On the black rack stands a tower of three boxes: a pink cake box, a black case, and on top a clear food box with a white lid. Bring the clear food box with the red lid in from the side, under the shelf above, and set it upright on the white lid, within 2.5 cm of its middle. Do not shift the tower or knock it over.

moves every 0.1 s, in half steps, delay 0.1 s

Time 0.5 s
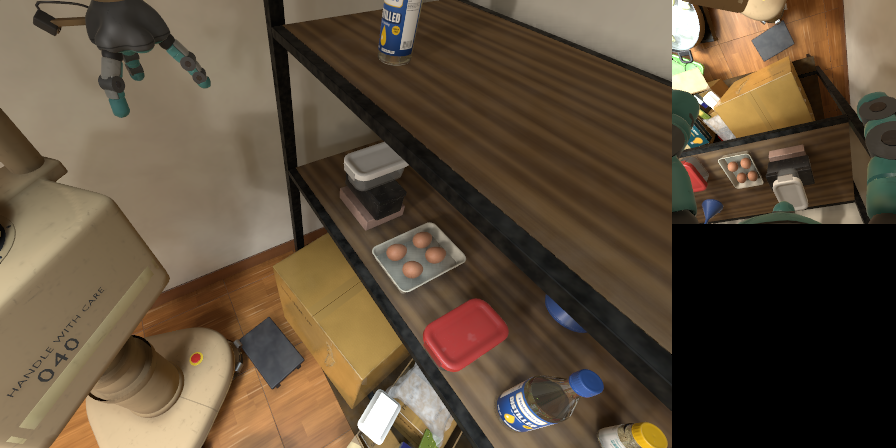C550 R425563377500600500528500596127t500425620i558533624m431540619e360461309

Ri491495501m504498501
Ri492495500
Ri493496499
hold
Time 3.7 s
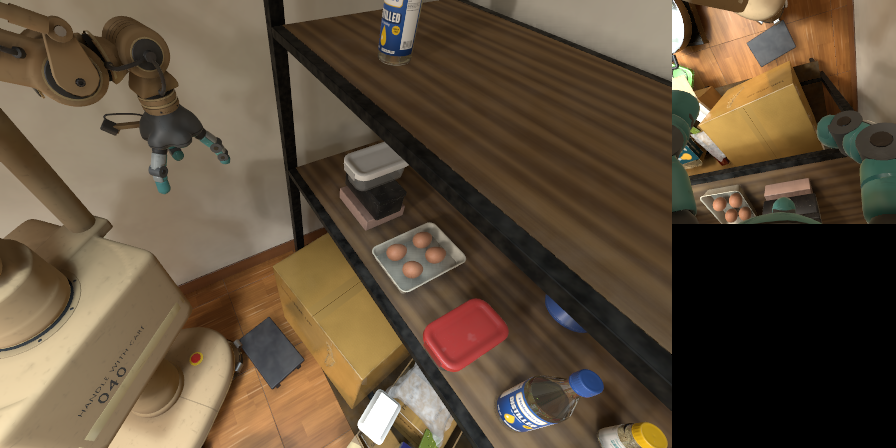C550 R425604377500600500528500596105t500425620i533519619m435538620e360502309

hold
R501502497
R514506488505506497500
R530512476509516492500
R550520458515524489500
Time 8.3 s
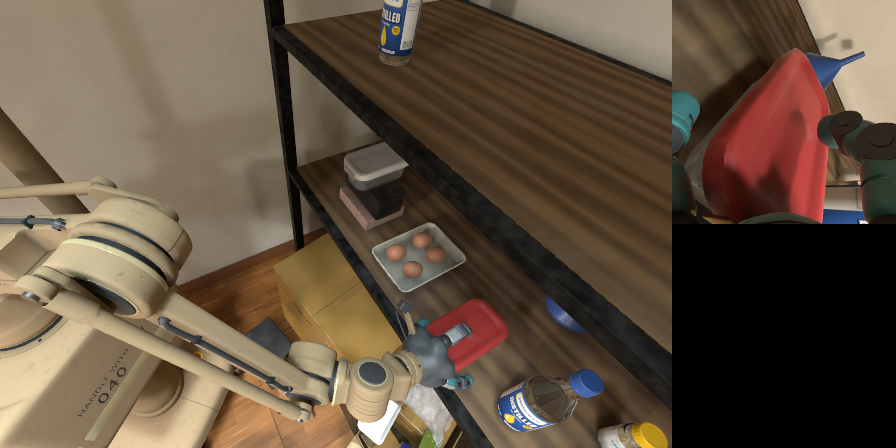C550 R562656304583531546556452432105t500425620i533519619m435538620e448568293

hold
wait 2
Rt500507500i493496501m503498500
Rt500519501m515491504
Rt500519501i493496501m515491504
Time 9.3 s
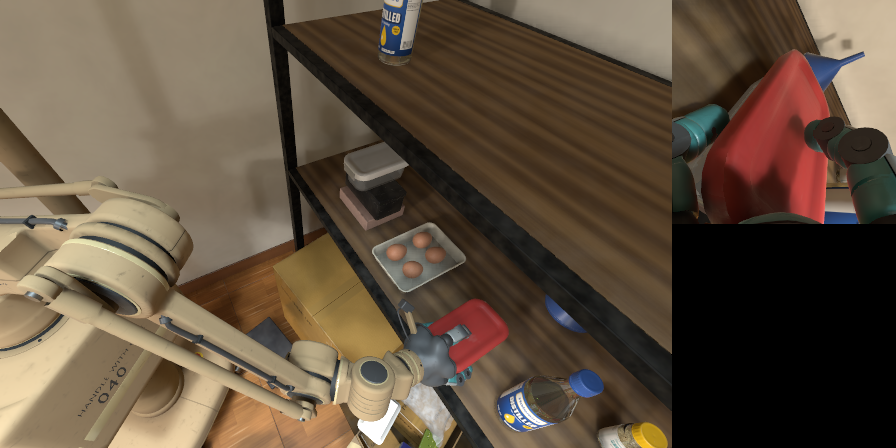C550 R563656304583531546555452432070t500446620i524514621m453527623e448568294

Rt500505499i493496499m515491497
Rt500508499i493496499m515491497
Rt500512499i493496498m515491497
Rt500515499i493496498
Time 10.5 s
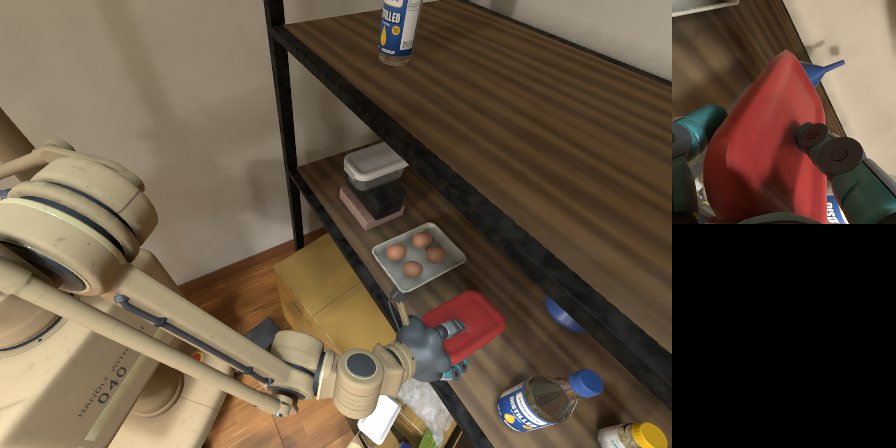C550 R555642303583532546555452432064t500445620i518510623m456526623e443556293

R425430527502500499500t500510497
R428438548t500513498
R437448566501500497500t500516499
R443454577502500496500
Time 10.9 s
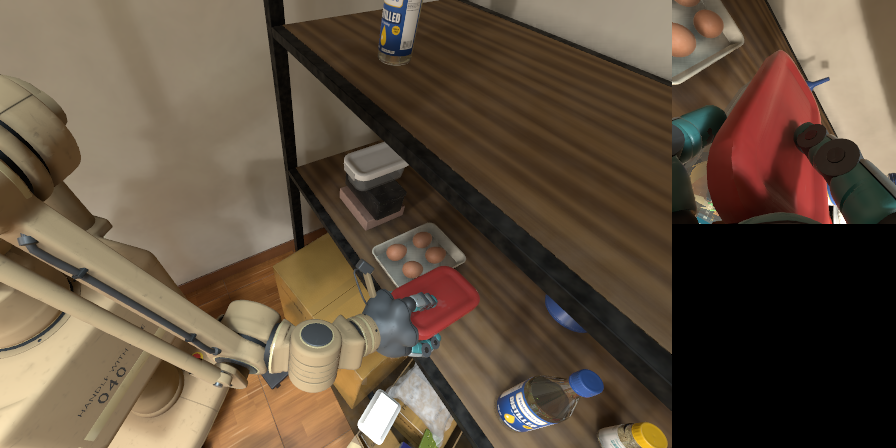C550 R539628311584531545555452431063t500445618i517510623m456526623e433538297

R446458582502500496500
R448458583502500496500t500503502
R448458585t500505502
R448460585502500496500t500508502
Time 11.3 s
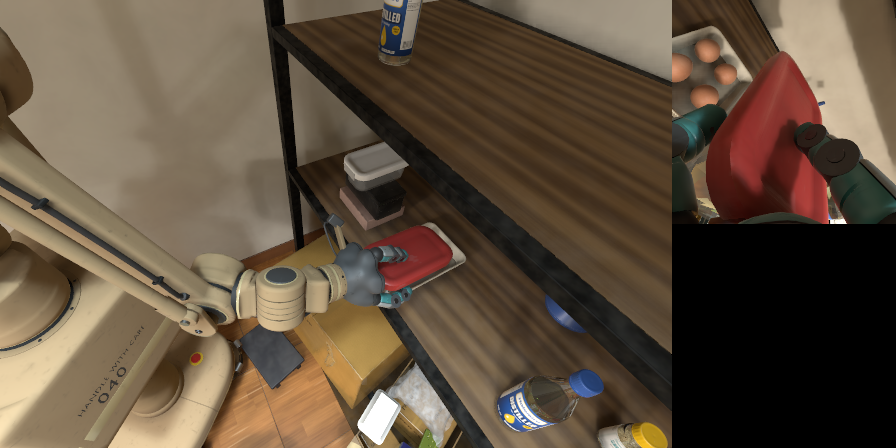C550 R527619328584528545554452430064t500444620i517510623m456526623e424527306

R447460584t500512500
R447460584501500497500t500513499
R445460585502500496500
R447460584502500496500
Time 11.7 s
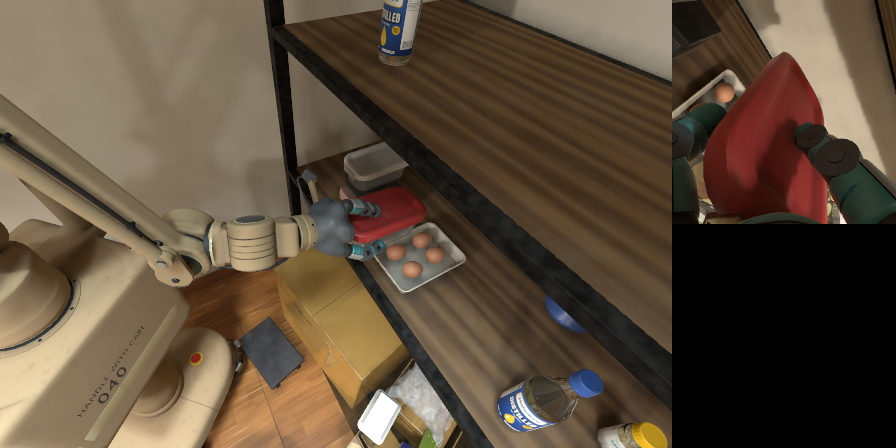C550 R515610347585527545552452430063t500445621i517510623m456526623e414519316

R449462584502500496500
R452466585
R457474587501500497500
R462482586
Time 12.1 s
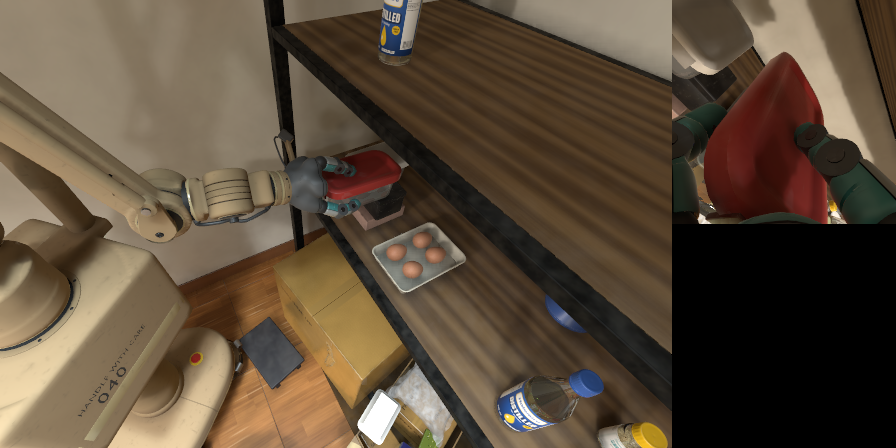C550 R505602366586525545551452429063t500445621i517510623m456526623e403513323

R468488585
R474494579
R482498561
R488498544
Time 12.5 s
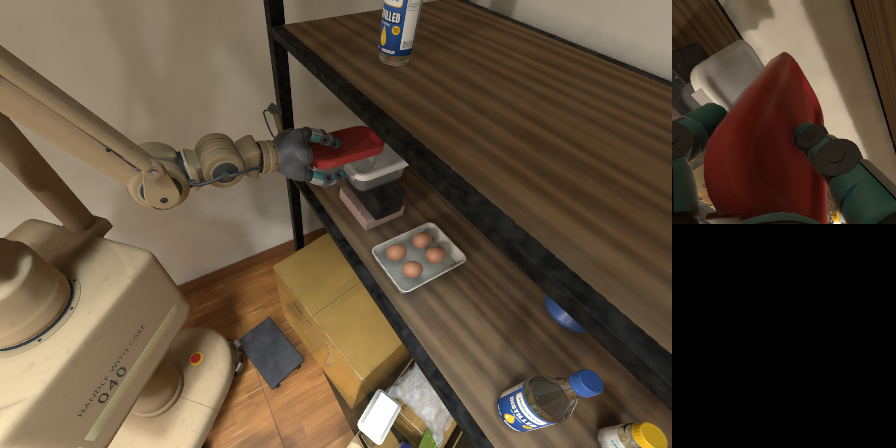C550 R498600383586524545551451429063t500445621i517510623m456526623e398511330

R494498522
R497498506502500499500
hold
R500500500
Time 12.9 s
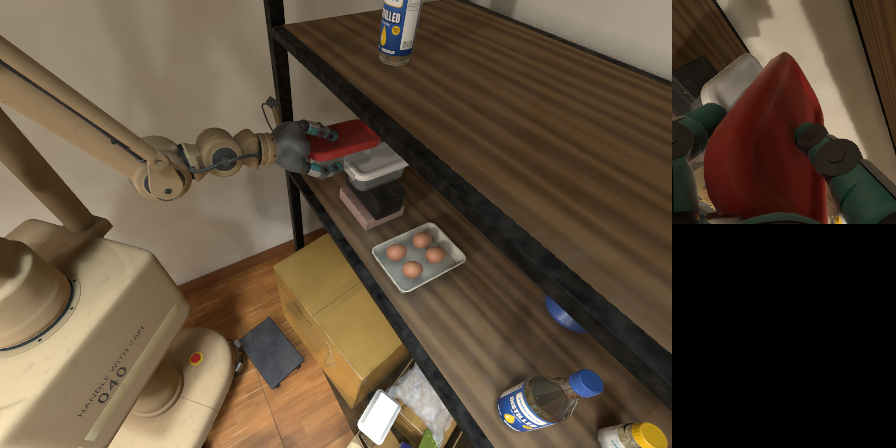C550 R497600388586523545550451428063t500445621i517510623m456526623e397512332

R503500501
R518502511
R534506522502498499500
R549510534504498500500
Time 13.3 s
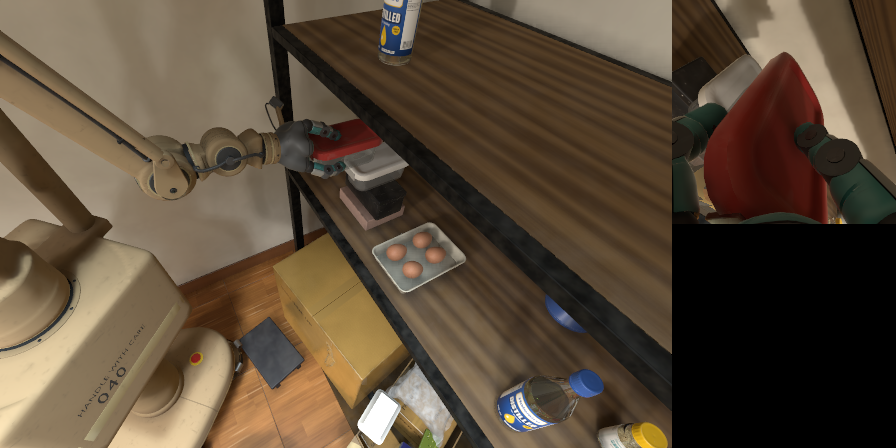C550 R500601389586523545550452428063t500445621i517510623m456526623e398512333

R559510538504498500500
R562510543503498498500
R562510543503498498500
R558514541
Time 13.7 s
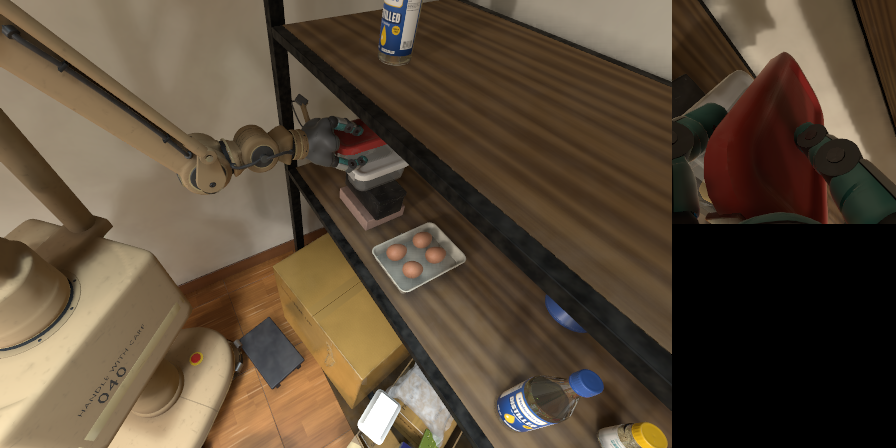C550 R513603398586521547551453428063t500445621i517510623m456526623e407518338

R549520534503498498500
R531524522
R515526510
R504524502
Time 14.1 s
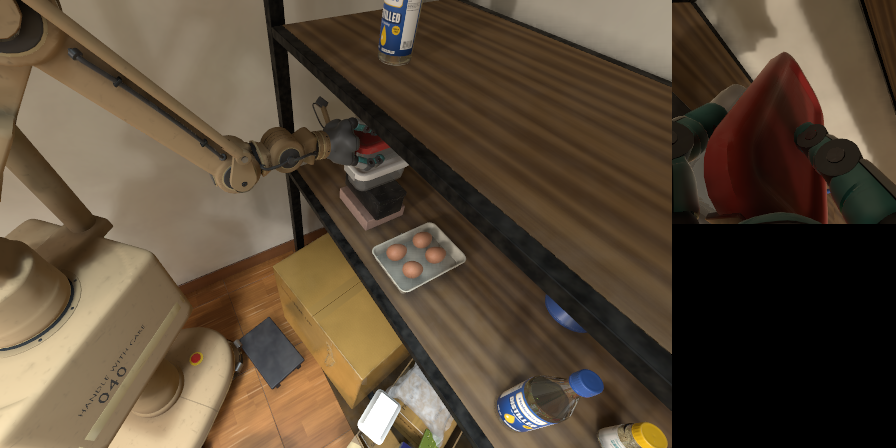C550 R522608405585520548552454428063t500445621i517510623m456526623e415526342

R500520500
hold
hold
R500504500498500501500
hold
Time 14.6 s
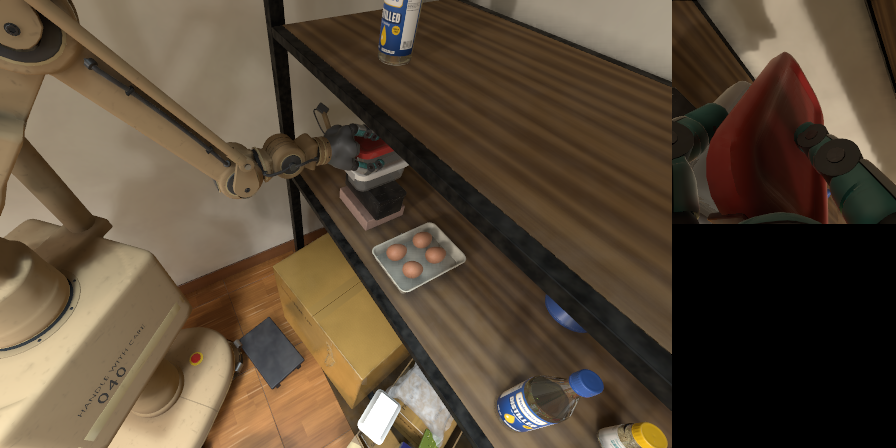C550 R522611405585519548552455427063t500445621i518510624m456526623e417529344

Rt500494500i506503502m497502501
Rt500480499i507504502m488507500
Rt500475496i507504501m485509498
Rt500478495i507504501m484509497
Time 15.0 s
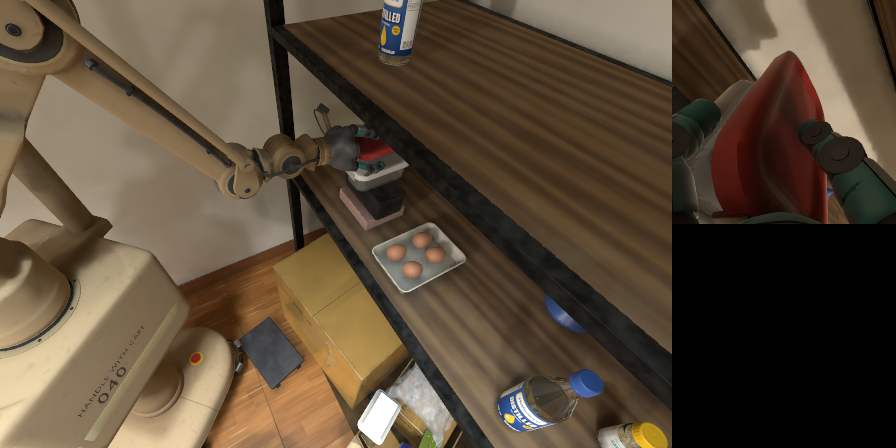C550 R522612405585520548552455427078t500434621i522513625m450529624e418529344

Rt500488497i507504501m486508496
Rt500498500i507504500
Rt500503502i507504500
Rt500504502i507504500
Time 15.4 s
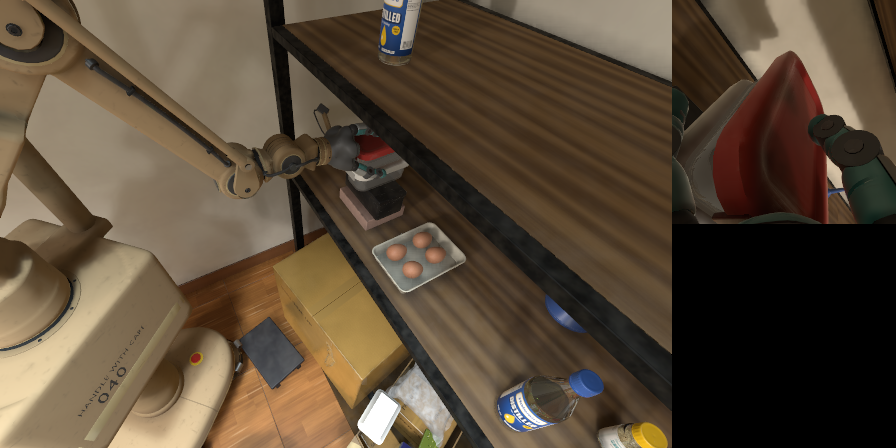C550 R522612405585520548552454428105t500419618i528516625m435537620e417529344

Rt500503501i507504499
Ri507504499
Ri507504499
Ri507504498
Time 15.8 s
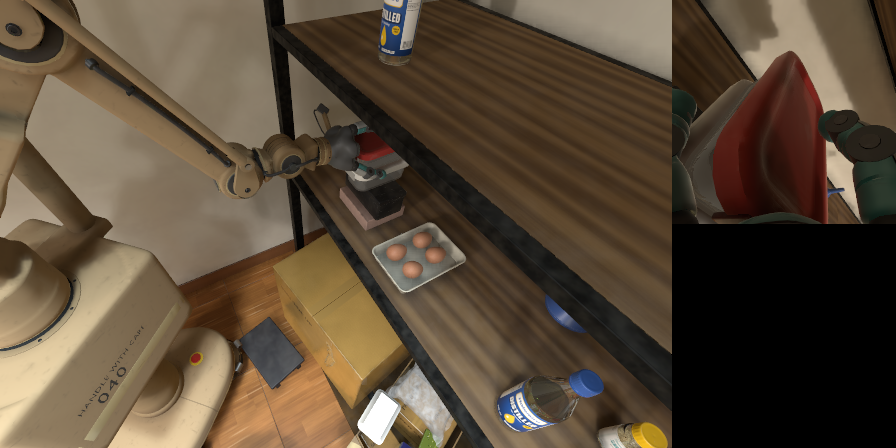C550 R522612405585520548552454428109t500423619i536521624m434538620e417529344

Ri507504498
R497498499i507504498
R485496490i507504497
R469494483
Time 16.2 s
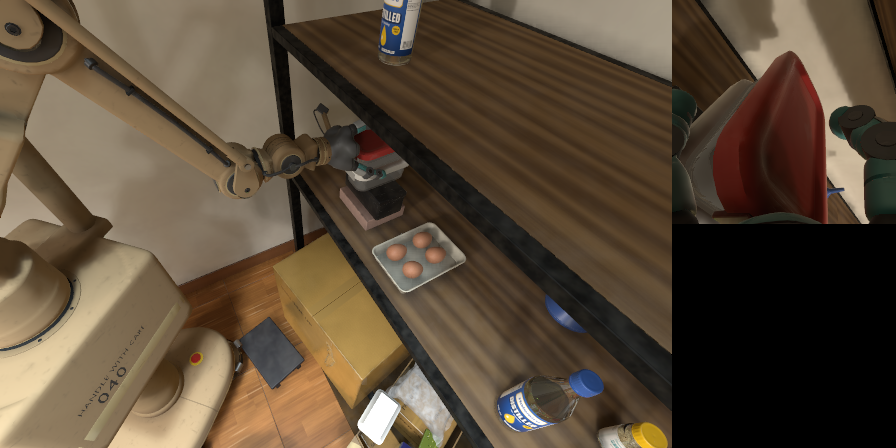C550 R522612404585520548552454428115t500423619i543525622m434538620e417529344

R457492476
R449492472
R440490468
R432488465
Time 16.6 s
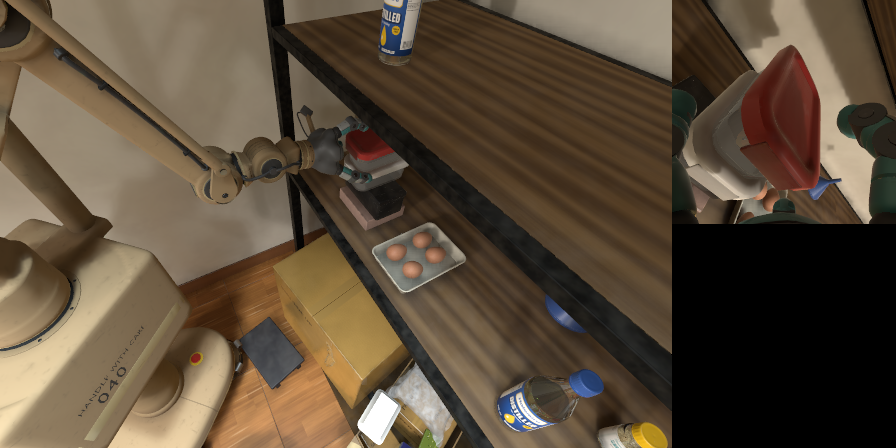C550 R512610399585520548552454428117t500423619i547527620m434538620e413524342

R422488464i500500499
R416488463
R419488463
R431490468
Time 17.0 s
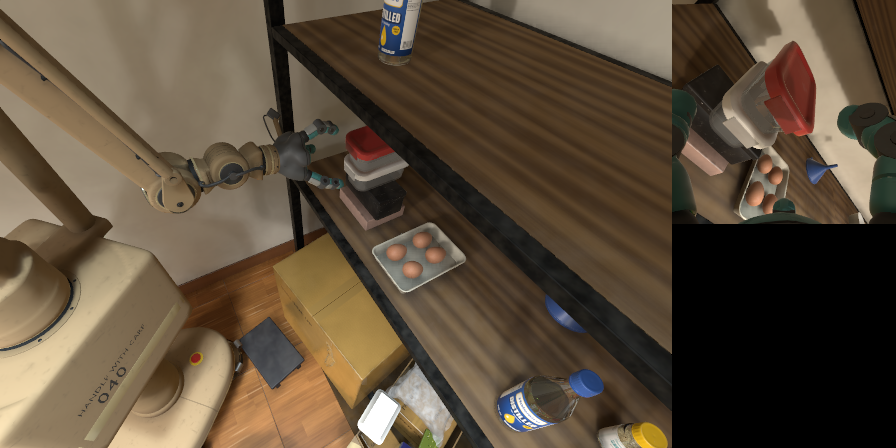C550 R494608391585520548552454428117t500423619i546527620m434538620e406518338

R449492476
R466494485
R482498492
hold
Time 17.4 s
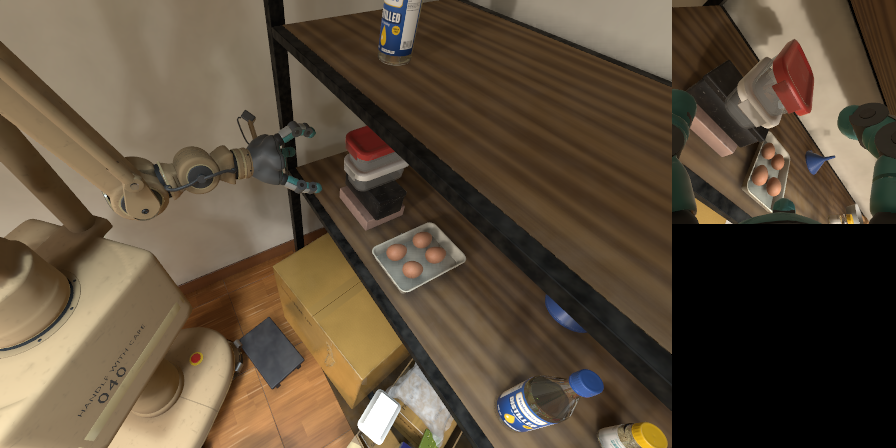C550 R484606386585520548552454428117t500423619i547527619m434538620e400514335

hold
hold
R500498500
hold
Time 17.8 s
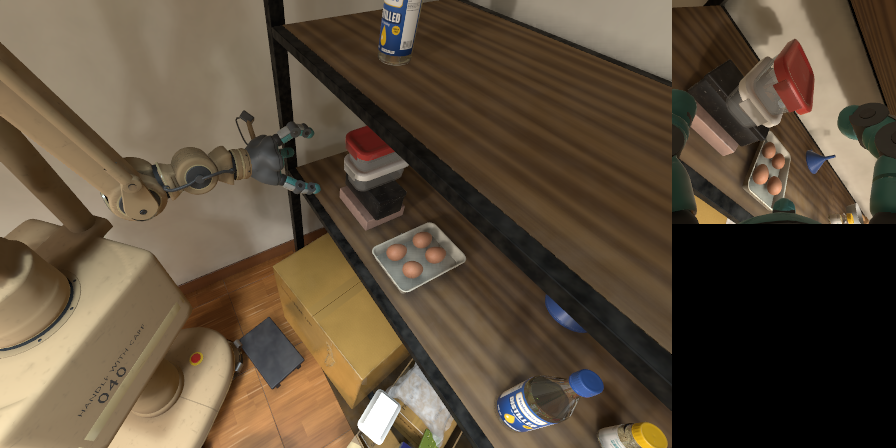C550 R484606386585520548552454428117t500423619i547527619m434538620e400514335

hold
hold
hold
hold
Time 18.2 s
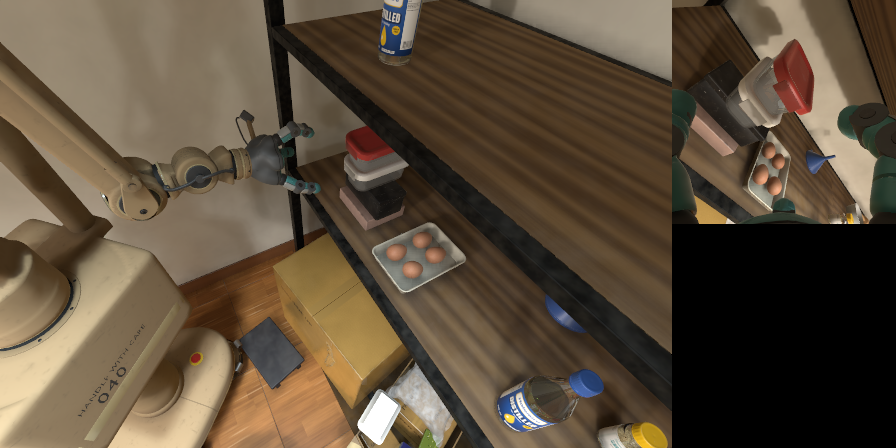C550 R484606386585520548552454428117t500423619i547527619m434538620e400514335

done
